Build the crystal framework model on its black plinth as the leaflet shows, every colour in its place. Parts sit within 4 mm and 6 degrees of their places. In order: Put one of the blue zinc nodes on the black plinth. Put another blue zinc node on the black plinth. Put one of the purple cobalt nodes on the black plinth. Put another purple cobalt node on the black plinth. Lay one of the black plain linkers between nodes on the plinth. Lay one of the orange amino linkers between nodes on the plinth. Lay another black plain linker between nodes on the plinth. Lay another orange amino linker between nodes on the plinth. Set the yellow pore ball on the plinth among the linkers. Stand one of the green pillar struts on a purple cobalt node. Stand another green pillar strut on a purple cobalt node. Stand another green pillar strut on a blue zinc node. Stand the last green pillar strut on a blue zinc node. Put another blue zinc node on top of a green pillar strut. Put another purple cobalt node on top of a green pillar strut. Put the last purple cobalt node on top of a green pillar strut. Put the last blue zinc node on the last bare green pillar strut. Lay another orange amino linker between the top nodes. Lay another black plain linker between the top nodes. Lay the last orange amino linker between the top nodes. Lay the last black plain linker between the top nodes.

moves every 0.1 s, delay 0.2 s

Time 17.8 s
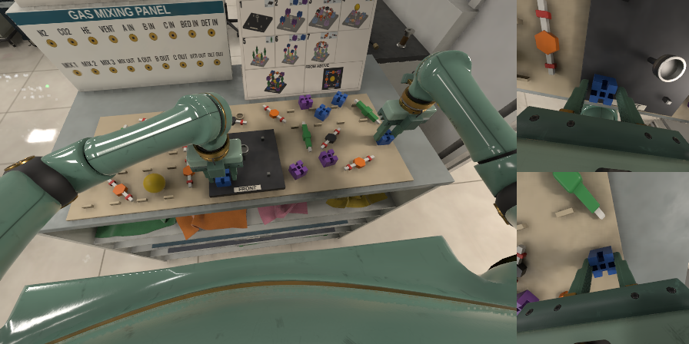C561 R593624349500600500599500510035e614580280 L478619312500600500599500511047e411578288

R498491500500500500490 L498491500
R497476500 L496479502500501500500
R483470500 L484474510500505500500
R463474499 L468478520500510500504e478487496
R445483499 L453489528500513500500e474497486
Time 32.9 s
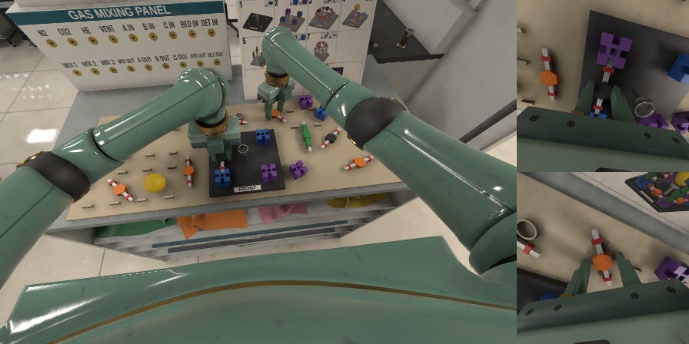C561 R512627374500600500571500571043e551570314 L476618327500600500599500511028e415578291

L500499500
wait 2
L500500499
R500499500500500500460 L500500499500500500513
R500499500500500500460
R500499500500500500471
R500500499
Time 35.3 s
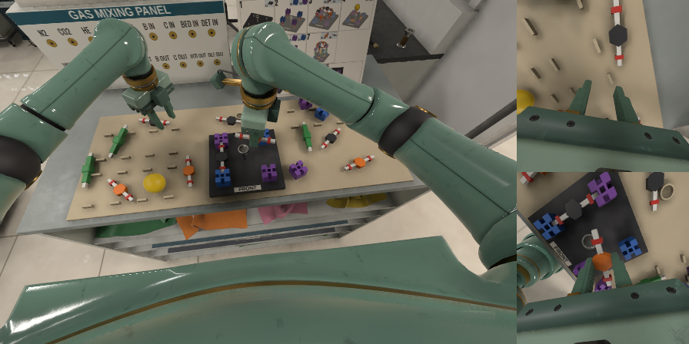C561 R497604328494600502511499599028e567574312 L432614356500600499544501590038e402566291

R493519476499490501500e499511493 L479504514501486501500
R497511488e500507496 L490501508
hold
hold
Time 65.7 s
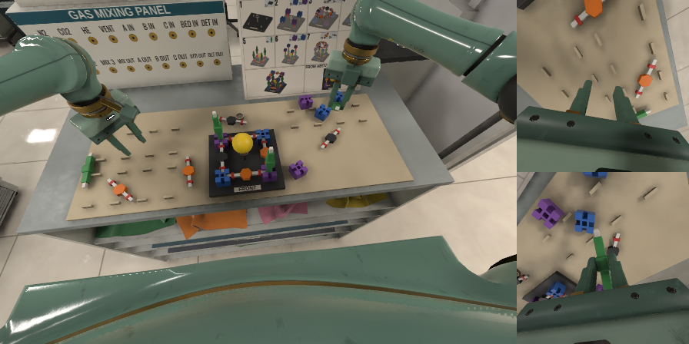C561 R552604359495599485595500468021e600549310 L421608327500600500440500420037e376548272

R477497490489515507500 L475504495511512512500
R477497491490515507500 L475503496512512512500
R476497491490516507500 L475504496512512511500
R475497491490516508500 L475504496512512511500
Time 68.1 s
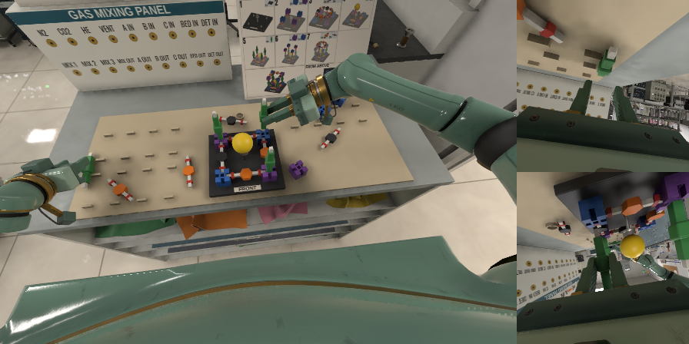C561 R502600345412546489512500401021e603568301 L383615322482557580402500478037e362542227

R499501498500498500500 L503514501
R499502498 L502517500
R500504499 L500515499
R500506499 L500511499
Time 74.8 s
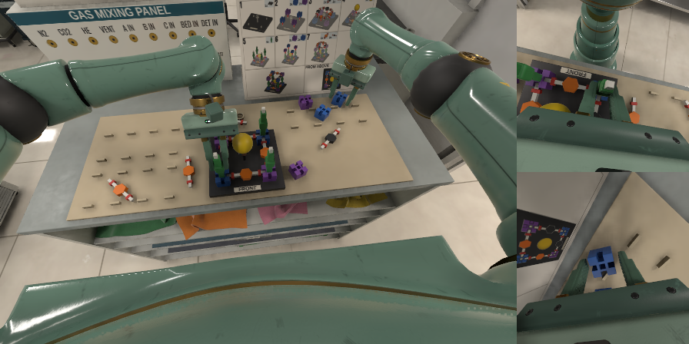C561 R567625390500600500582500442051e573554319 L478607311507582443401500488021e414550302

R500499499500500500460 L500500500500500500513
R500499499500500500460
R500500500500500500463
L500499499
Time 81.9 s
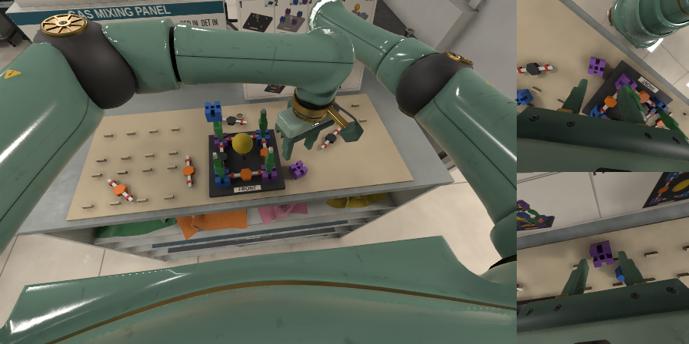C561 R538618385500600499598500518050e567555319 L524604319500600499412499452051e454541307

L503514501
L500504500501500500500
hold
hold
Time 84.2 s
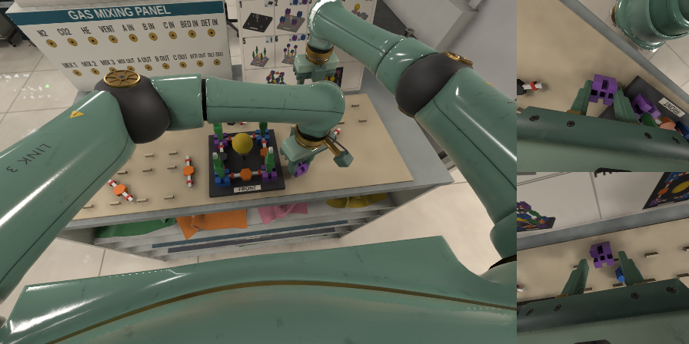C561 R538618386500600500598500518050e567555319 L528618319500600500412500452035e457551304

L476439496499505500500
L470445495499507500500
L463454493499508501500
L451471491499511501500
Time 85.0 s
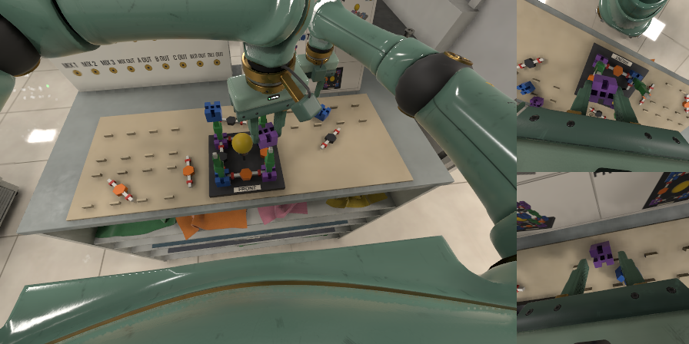C561 R538618386500600500598500518050e567555319 L501582315501600500404501471035e428527306

L462506493500508501500
L479503496
L492501499499502501500
hold
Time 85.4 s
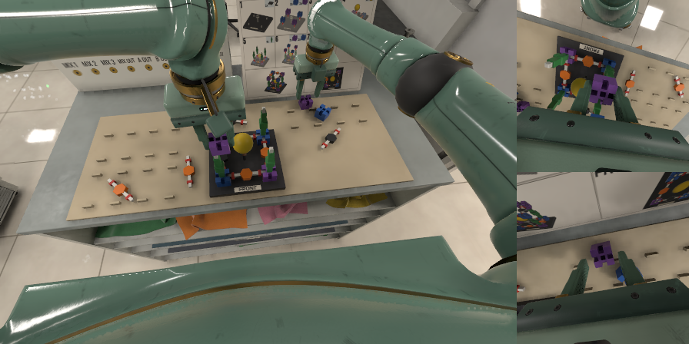C561 R538618386500600500598500518050e567555319 L480584312501600501401501486035e408531300

hold
R499502499500499500500 L500502499
R499506499500498500500 L499504499500501500500
R500511500 L499508499
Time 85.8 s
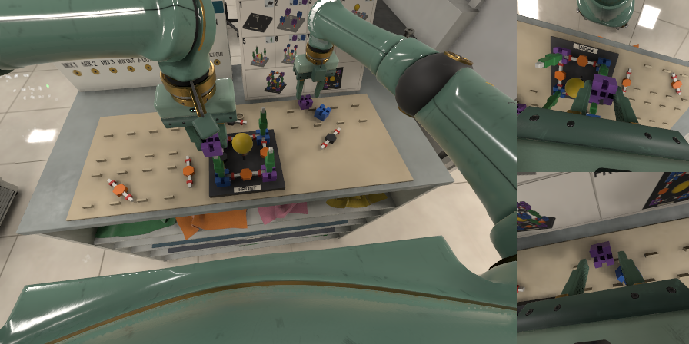C561 R538618386500600500598500518050e567555319 L478584311500600500401500488035e406531300

R500513500 L499512499
R500511499 L500513499
R500507499 L500512499
R500504500 L500509499
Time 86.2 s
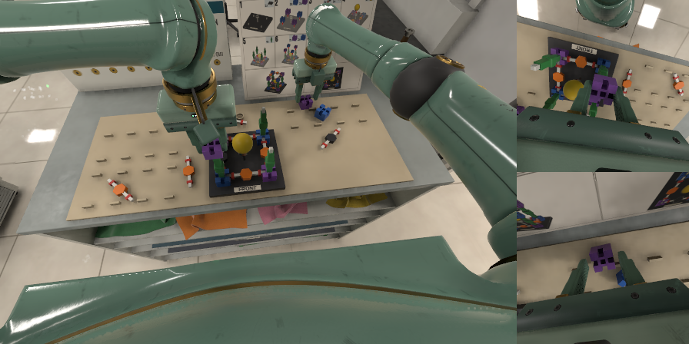C561 R538622386500600500598500520050e565556319 L478587311500600499401500488035e406534300

R500503500 L500506500
L500502500
hold
hold
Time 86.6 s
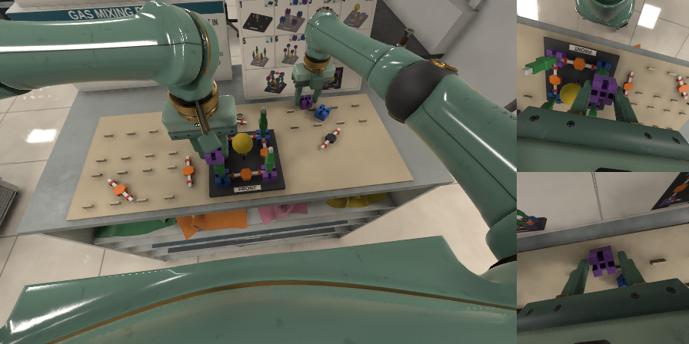C561 R538624386500600500598500520050e564557319 L478591311500600500401500489035e406537300

R500499499500500500460 L500501499500500500512
R500499499500500500460
R500500500500500500460
L500499500
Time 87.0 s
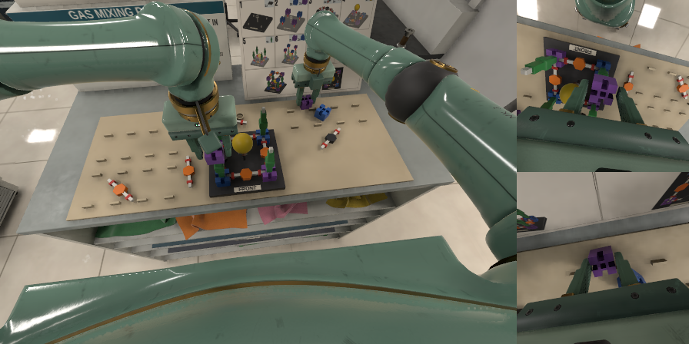C561 R538624385500600500598500520035e564557319 L478592311500600500401500489047e406537300

R499492499 L499492500
R499478498 L497479501
R493466493 L488473504500499500500
R485461482500501500500 L472477509500496500500
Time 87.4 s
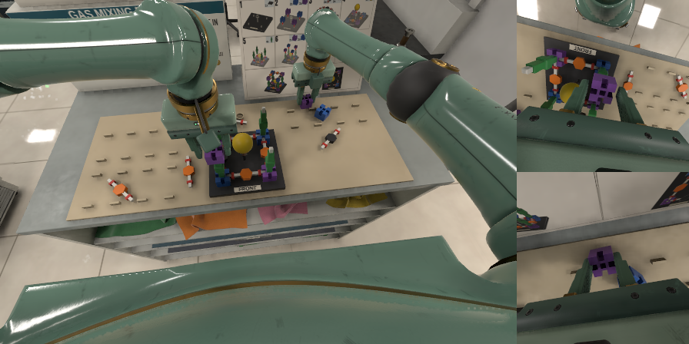C561 R538622385500600500598500520035e565557319 L477590311500600500401500488047e406536299

R475463473e522486499 L462494512500495500496
R470466467499502500500 L462515512500495500500
R469468465499502501500 L469534510500496500500e478531485
R469468464499502501500 L476545507500497500500
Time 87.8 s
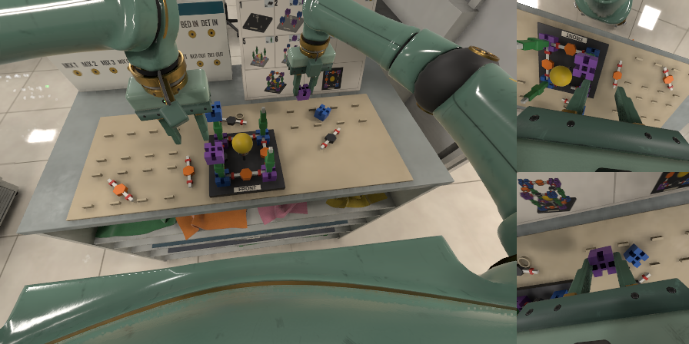C561 R531608378501600501598499519035e574553319 L466584316500600500401500484043e398531295

R468468464499502500500 L481551505500497501500
R468468464499502500500 L484552505
R467468464499502500500 L486548504501498501500
R467470463 L489541503
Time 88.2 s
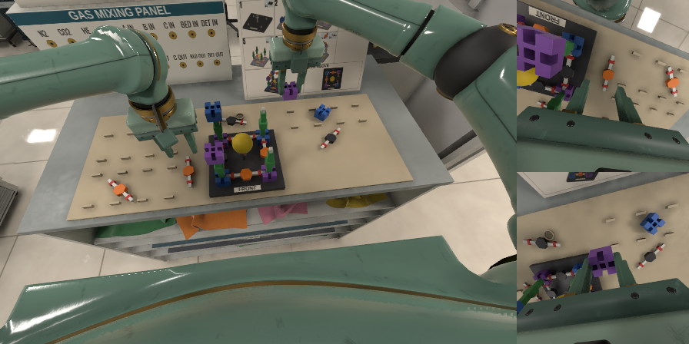C561 R518595363500600501599499516035e577546320 L456603319500600499402500479043e390545289

R469478465499502500500 L493528502501499500500
R473490470
R480498478499501501500 L500502500
hold
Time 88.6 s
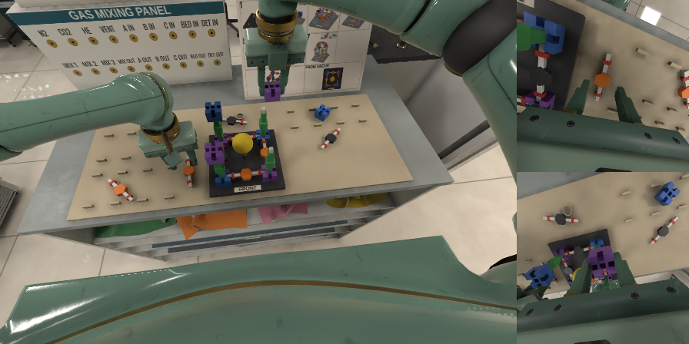C561 R506584349501600501599499513035e573537321 L452617320500600499403500477043e389556285

hold
hold
R500500499
hold
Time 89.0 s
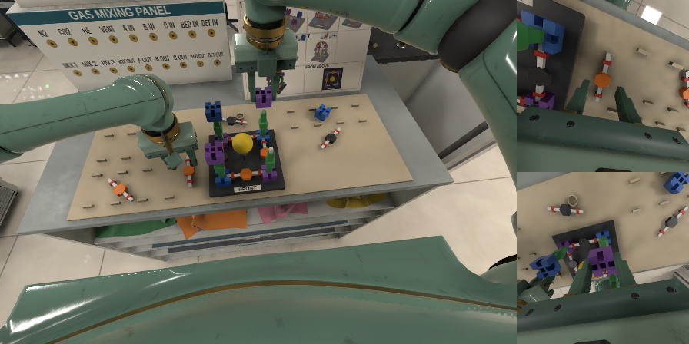C561 R502584345500600500599500513035e571536321 L452617320500600500403500477043e389556285

hold
R501501500500499500500
hold
R501503500500499500500
R501507500
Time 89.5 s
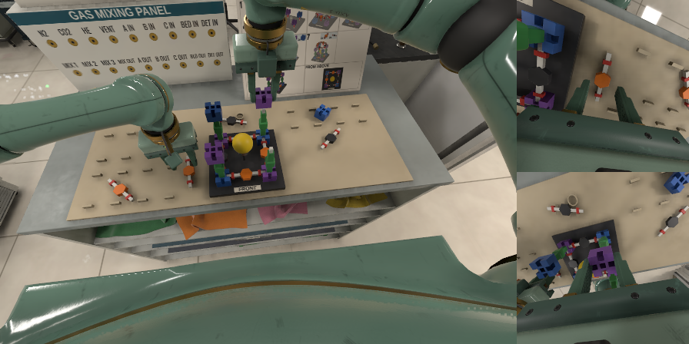C561 R502585344500600500599500513035e571536321 L452617320500600500403500477043e389556285

R501512500
R501513500
R500512499
R500509499
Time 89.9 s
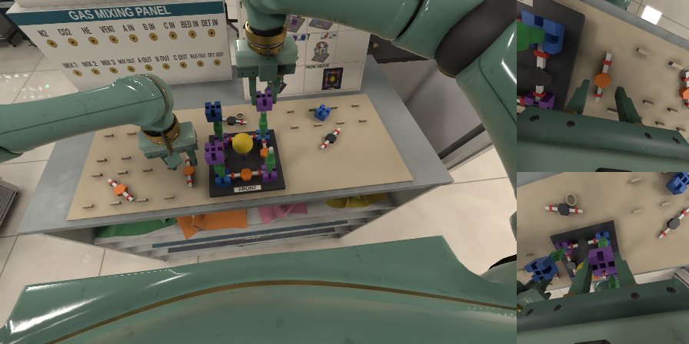C561 R503588345500600500599500514035e571538321 L452617320500600500403500477043e389556285

R500506499
hold
hold
R500501500500500500512
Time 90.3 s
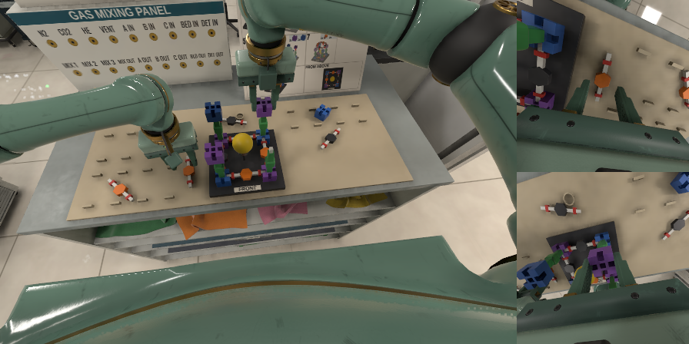C561 R503592345500600500599500514035e571541321 L453617320500600500403500477043e389556285

hold
hold
hold
R501497499
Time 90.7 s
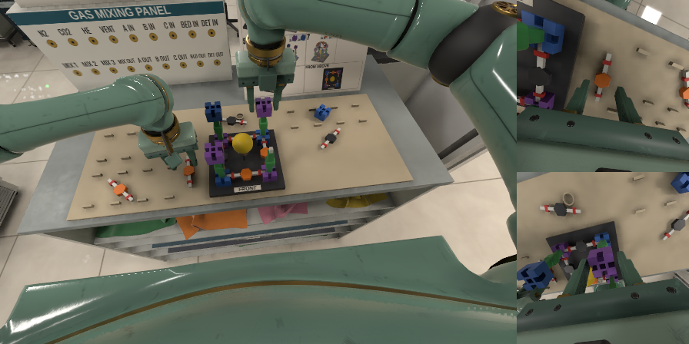C561 R503592345500600500599500514047e571541321 L453617320500600500403500477043e389556285

R502486500
R505475503500503500500
R518473510500510500500
R533481518500517500503e522488496
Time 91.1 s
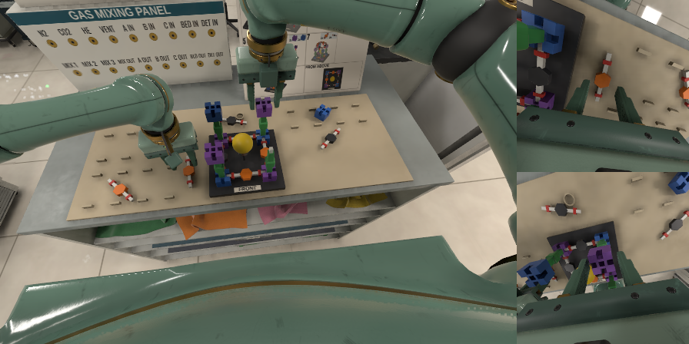C561 R503589345500600500599500514047e572539321 L452617320500600500403500477043e389556285

R543500524500520500500e527501494
R545519526500522500500e527512493
R543532525500522500500e525519492
R542539524500521500500
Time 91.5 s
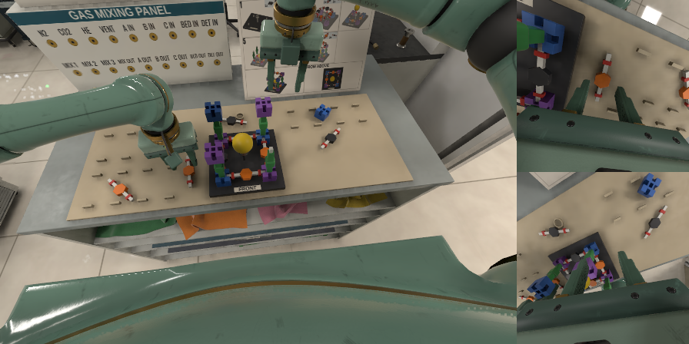C561 R514583352500600500600500494050e579535320 L452617320500600500403500477043e389556285

R542541523500520500500
R542542523500521499500
R542541523501521499500
R540539523501520500500
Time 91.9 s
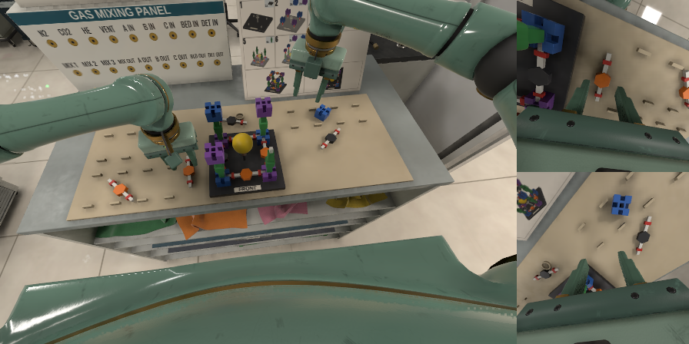C561 R534601363500600499592500460050e588543317 L452617320500600500403500477043e389556285

R533533519501516500500
R524524514501512500500
R512513507501506500500
hold
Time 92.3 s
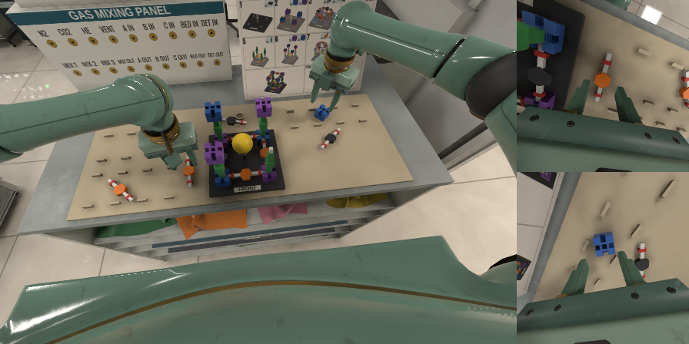C561 R549616372500600499578499438050e591551314 L452617320500600500403500477043e389556285

R500499500
hold
R500500500
R500504499
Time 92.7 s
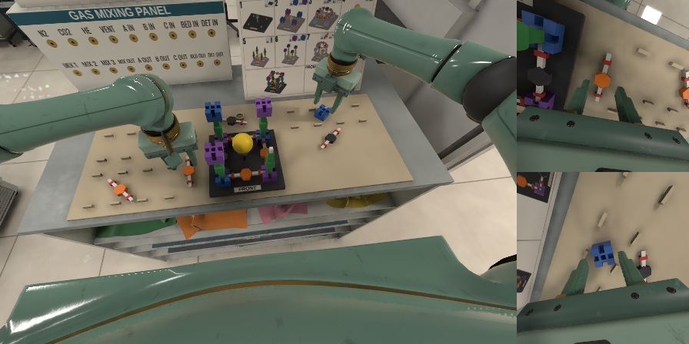C561 R551618374500600500576500435050e591552314 L452617320500600500403500477043e389556285

R501508499
R501511499
R500513500
R500511500
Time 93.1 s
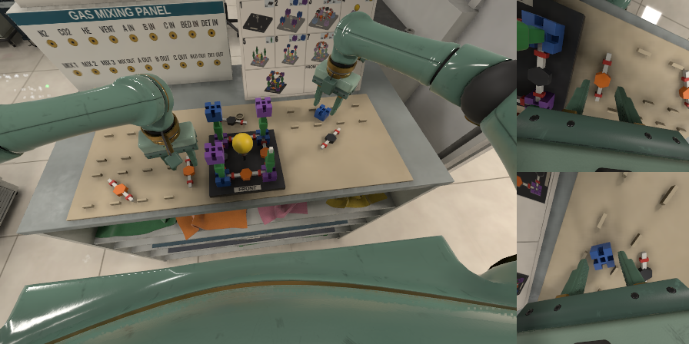C561 R551620373500600500576500435050e591553314 L452617320500600500403500477043e389556285

R500508499
R500503499
hold
hold
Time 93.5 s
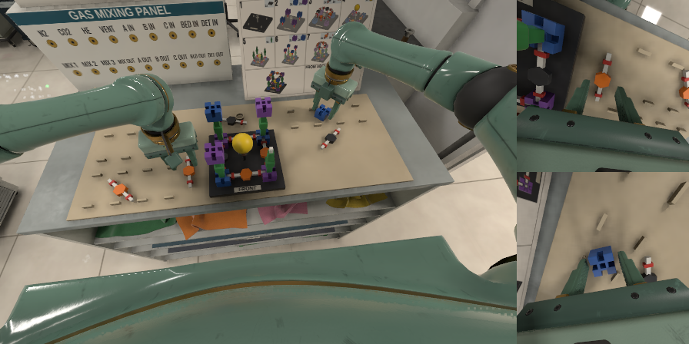C561 R551624373500600500576500435050e590556314 L453617320500600500403500477043e389556285

R500500500500500500460
R500500500500500500460
R500499500500500500460
R500499499500500500490
R500491499500499500490
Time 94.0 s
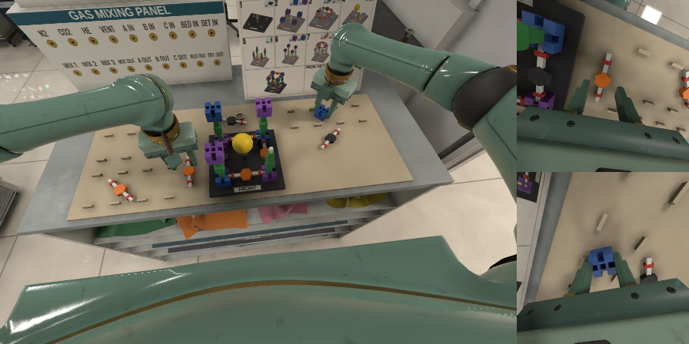C561 R551625374500600500576500435036e590556314 L452617320500600500403500477043e389556285

R499477498500499500490
R492466490500496500500
R482465477500491500500
R473469466500486500500
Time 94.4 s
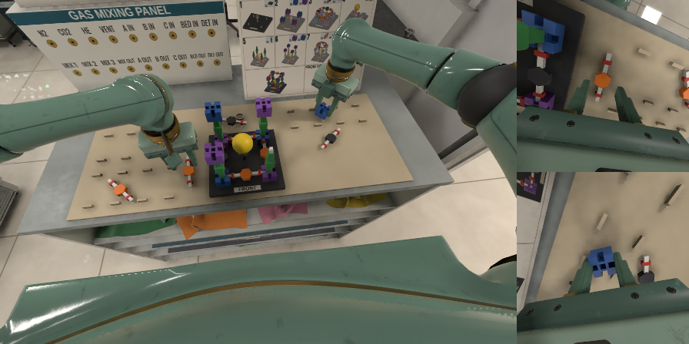C561 R551621373500600500577500436035e591554313 L452617320500600500403500477043e389556285

R468472459499484500500
R466474457499483500500
R466474457499483500500
R466475456499482500500
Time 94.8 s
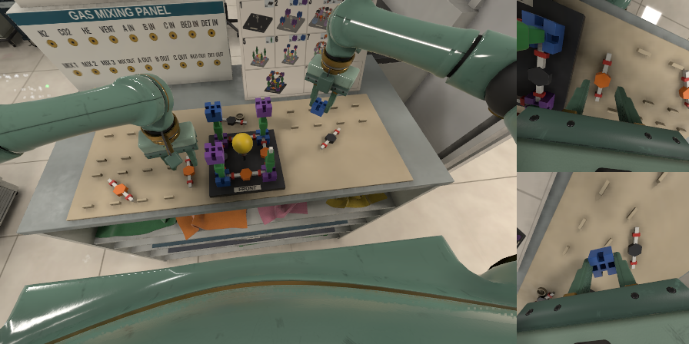C561 R541608361500600501586501450035e596548313 L452617320500600500403500477043e389556285

R466475456499482500500
R466474456499482500500
R466474456499483500500
R466474456499482499500
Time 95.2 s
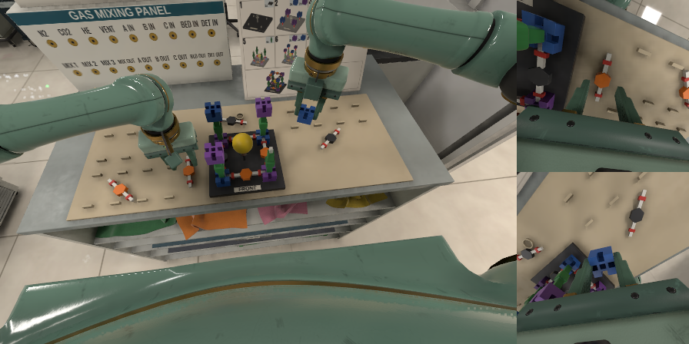C561 R528597343500600501596501473035e595542314 L452617320500600500403500477043e389556285

R465475456499482500500
R467481459499484500500
R472491464499486500500e474495508
R481498474499490500500
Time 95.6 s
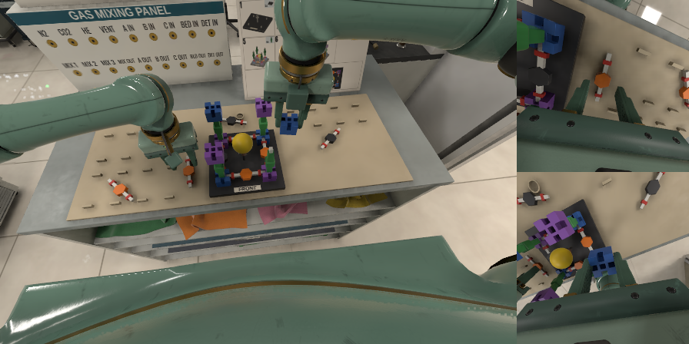C561 R515586326500600501600500498035e587534317 L452617320500600500403500477043e389556285

R491501487499495500500
hold
hold
hold
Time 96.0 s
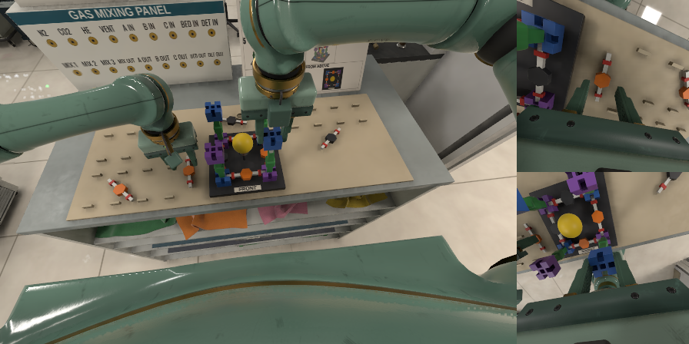C561 R507584315500600500599500512035e579532320 L453617320500600500403500477043e389556285

R501501500500499500500 L501504499
R501503501 L501509499500501500500
R501508500500499500500 L501515499
R501512500 L501517499
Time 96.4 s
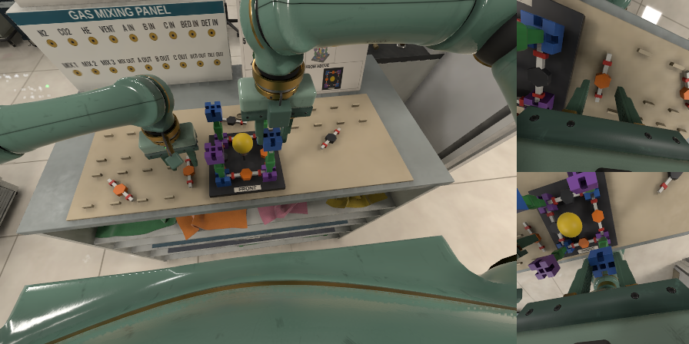C561 R507585315500600500599500513035e579532320 L453618320500600500403500477043e389556285

R501514499 L500516499
R501512499 L500511500
R500509499 L500506500
R500506500 L500503499
